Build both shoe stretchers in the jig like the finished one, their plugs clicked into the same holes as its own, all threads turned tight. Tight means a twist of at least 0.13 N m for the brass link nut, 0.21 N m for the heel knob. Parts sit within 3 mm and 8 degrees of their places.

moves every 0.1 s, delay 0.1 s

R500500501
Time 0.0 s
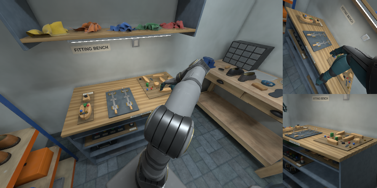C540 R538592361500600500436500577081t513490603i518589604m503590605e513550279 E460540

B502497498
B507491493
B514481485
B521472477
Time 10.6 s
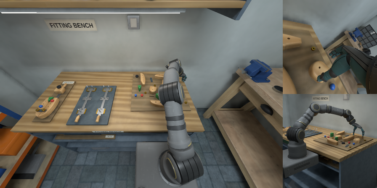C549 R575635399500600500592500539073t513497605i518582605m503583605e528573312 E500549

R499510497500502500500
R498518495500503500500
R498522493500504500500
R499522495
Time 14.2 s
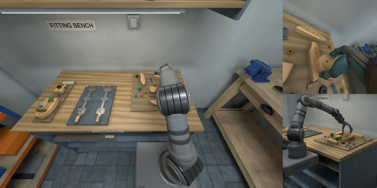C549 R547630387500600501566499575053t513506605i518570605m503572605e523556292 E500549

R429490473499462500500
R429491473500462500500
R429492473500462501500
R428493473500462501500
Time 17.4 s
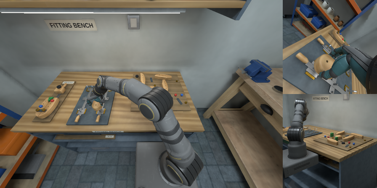C549 R426632340500600500400500503053t513506605i518570605m503572605e510563294 E500549

R502503500
hold
R501501499
hold
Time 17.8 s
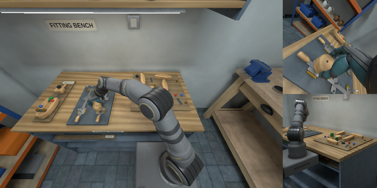C549 R427633340500600500400500503053t513506605i518570605m503572605e510563294 E500549

R502500500
R501500502
hold
R500500501
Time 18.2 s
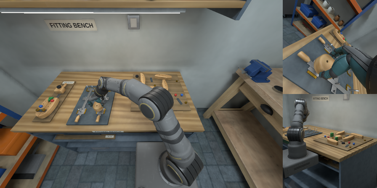C549 R427634340500600499400500503053t513506605i518570605m503572605e510563294 E500549

R500500500
hold
R501501500
hold
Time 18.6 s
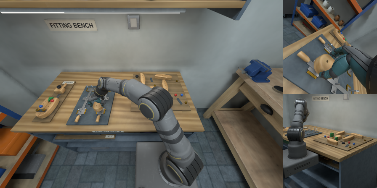C549 R427634340500600499400500503053t513506605i518570605m503571605e510564295 E500549

hold
hold
hold
R501501500502500500500
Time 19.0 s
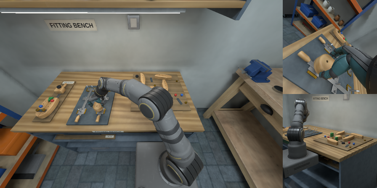C549 R427635340500600499400500503053t513506605i518570605m503571605e510564295 E500549

R501503500503501500500
R501505500
R501505501
R501505501
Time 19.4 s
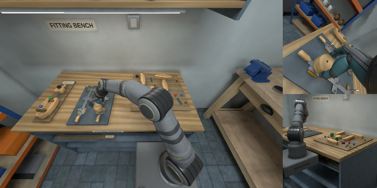C549 R427636340500600502400500504053t513506605i518570605m503571605e510563294 E500549

R501505500
R501505500
R501505500
R501505500
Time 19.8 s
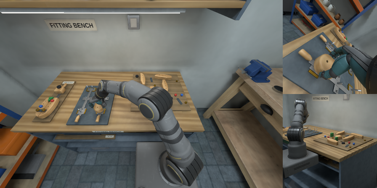C549 R427638340501600502400500504053t514506605i518570605m503571605e510564294 E500549

R501505500
R501505500
R501505500
R501505500
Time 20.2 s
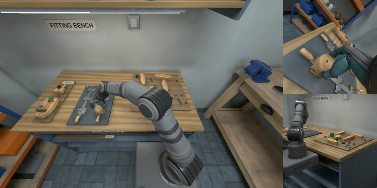C549 R427640340500600502400500504053t514506605i518570605m503571605e509564295 E500549

R501505500
R501505500
R501505500t499517498i499489499m501495499
R501506500
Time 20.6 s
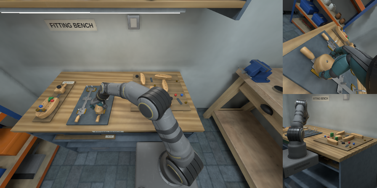C549 R427642340500600502400500504053t514506605i518570605m503571605e509565296 E500549

R501505500
R501503500
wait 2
R501500501t500508500i499494500m500497500
Rt501500500i501500500m500500501
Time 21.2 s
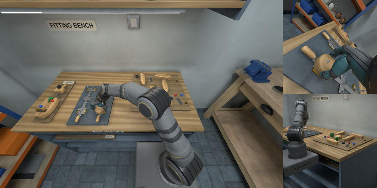C549 R427644340500600502400500504054t513505604i518571605m504572606e509565296 E500549

Rt500499500i500501500m500501500
Rt500499500i500502500m500502500
R501499500t500498500i500502500m500502499
Rt500498500i500503500m500503500
Rt500497500i500503500m500503500
Rt500499500i500503500
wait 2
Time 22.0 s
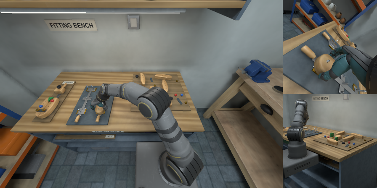C549 R427644340500600502400500504062t513501604i518576605m504577605e509565296 E500549

Rm499501500
hold
R501497500
R501495500
R501490500
R501485501
R505481504500501500500
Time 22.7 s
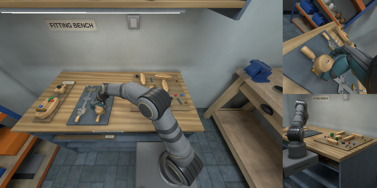C549 R427643340500600502400500504063t513501604i518576605m503577605e509565296 E500549

R512481509500504500500
R525483518499510501500
R539486529498516502500
R551489538498521503500
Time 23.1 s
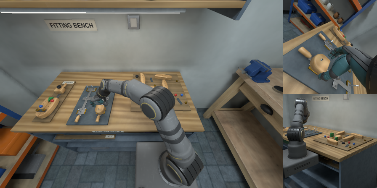C549 R431636343500600502400500509063t513501604i518576605m503577605e512562294 E500549

R558492543498523503500
R561494545498524503500
R562495546499525503500
R562496545499525503500
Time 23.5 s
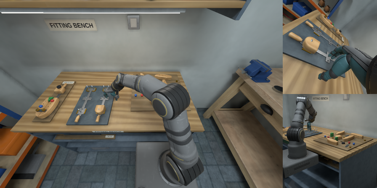C549 R450633357497600500407497536063t513501604i518576605m503577605e521558293 E500549

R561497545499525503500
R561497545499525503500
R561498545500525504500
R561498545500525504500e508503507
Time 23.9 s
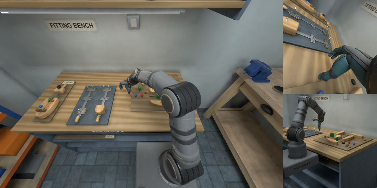C549 R472632374492600500423494563063t513501604i518576605m503577605e527556294 E500549

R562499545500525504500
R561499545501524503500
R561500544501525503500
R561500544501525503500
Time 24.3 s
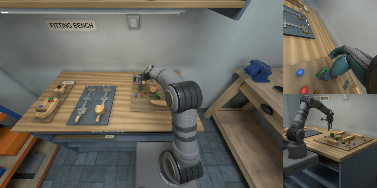C549 R494632390488599503447491584063t513501604i518576605m503577605e530558297 E500549

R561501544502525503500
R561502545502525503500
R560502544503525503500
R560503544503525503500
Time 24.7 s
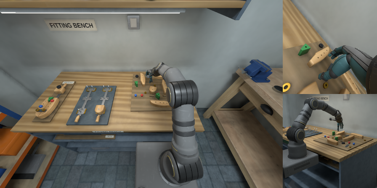C549 R516632407486599509476488596063t513501604i518576605m503577605e533563304 E500549

R560504544503525503500
R556505541503523502500
R550506537503520502500
R539506528502516501500
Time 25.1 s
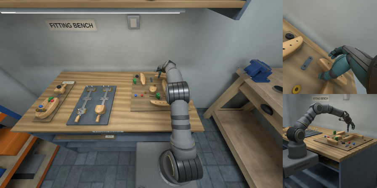C549 R538633423486598516507485599063t513501604i518576605m503577605e534574314 E500549

R526507520502511501500
R514506511501507500500
R506504505501503500500
R502501501
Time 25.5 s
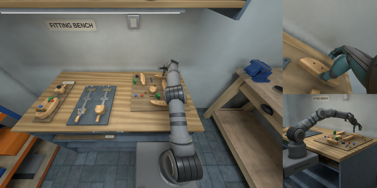C549 R550636431487597520523483596063t513501604i518576605m503577605e536585320 E500549

hold
hold
hold
hold
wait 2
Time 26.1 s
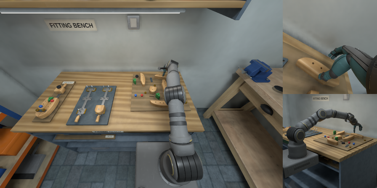C549 R550636431488597521524483596063t513501604i518576605m503577605e536585320 E500549

R499507499t500503500i499499500m500499500
R498516499t500508500i499495500m500497499
R498524499t500503500i500498500m500499500
R500525500t500499500i500501500m500499500
R501521500i500502500
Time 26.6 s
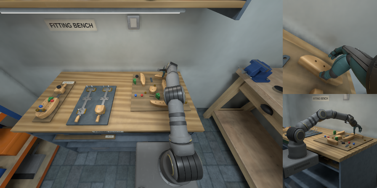C549 R549641431488597520524483596055t513506604i517573605m503575605e536586320 E500549

R501515500
R500508500
hold
hold
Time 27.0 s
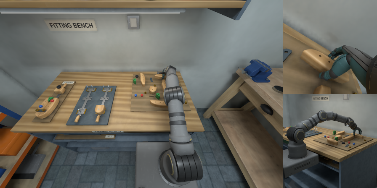C549 R549647431488597521524483596059t513504604i518575605m503575605e537588321 E500549

hold
Rt500503500i500497500m500497500
Rt500505500i500495500m500495500
Rt500505500m500495500
Rt500505500i500495500m500495500
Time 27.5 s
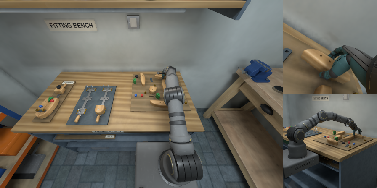C549 R549647431488597521524483596052t513507604i518572605m503572605e537588321 E500549

Rt500505500i500495500m500495500
Rt500504500i500495500m500495500
Rt500504500i500495500m500495500
Rt500499500i500495500m500495500
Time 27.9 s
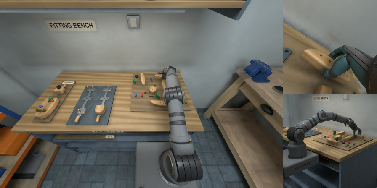C549 R549647431488597521524483596042t513511605i517566605m503566605e537588321 E500549

Rt500501500i500499500m500499500
Rt500509499i500496499m500499499
Rt501517498i500492499m500497499
Rt501521496i500489498m500494498
R501499499t501519497
R501497499t501519496i500486497m500491498
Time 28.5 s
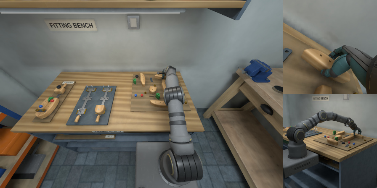C549 R549647431488597520524483596039t513513604i518564605m503565605e537588321 E500549

R501494500
R500489500
R499483499501501500500t501520496i499488498m501493499
R497475495500504500500
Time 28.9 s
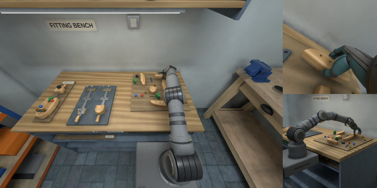C549 R549646431488597520524483596039t513513604i518563605m503564605e537587321 E500549

R492468489500508500500
R482466476499518500500
R472468464499527501500e434474469
R465473454499535501500
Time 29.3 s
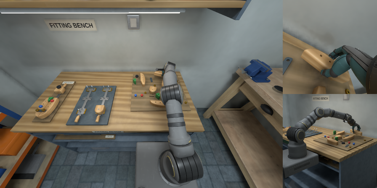C549 R546636427490597521533483593039t512513604i518564605m504565605e529580317 E500549

R462477450499539501500
R461482448499542500500
R460487447499542500500
R459493447499543500500
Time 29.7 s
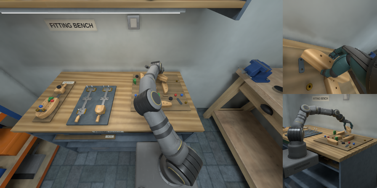C549 R534628410498597523571485568039t512513604i518563605m504565605e502578303 E500549

R460497448499542500500
R463502453499538500500
R469506459499532500500t503520496
R478509471499524500500
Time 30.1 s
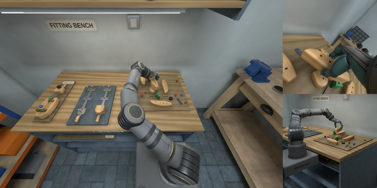C549 R519626392509597521596486524039t512513604i518563605m504565605e488587295 E500549

R487510481499516500500
R494508491
hold
hold
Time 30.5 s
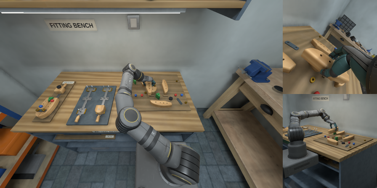C549 R513630383513597518599486501039t514513604i518564605m504564605e486591293 E500549

R501499500499500500500
R501499500
hold
hold
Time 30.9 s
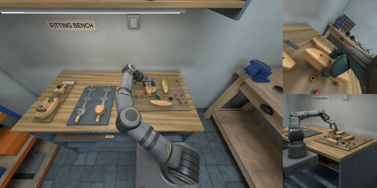C549 R513630383513598517599486501039t514513604i518564605m504564605e486591294 E500549

B500506500
B500516500
B500528500
Rt500520496m500493498 B500539500
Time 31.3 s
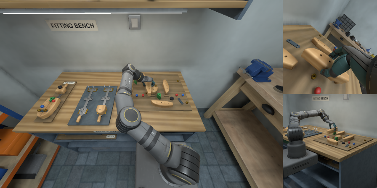C549 R512630383513598517599487501039t514513604i518564605m504564605e487591294 E500549

B500549501
B500557501
B500563501
B500567500
